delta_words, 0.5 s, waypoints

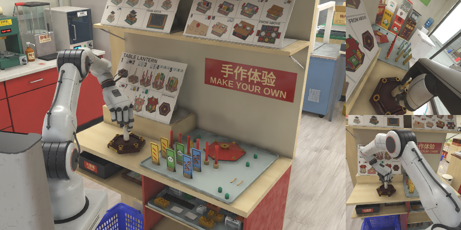R -224 723 1561, 5 100 3, 60 -1 -80, 23, tips 21 36 177, 21 98 178, 9 62 100, -14 57 87, -31 56 79. Base. Camera 831, 0 39 92, 100 0 0

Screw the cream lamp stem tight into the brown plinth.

R right 2 near 1 ccw 33 close 1t500500500i500499500m499500505r501498505l501499505 B499500500
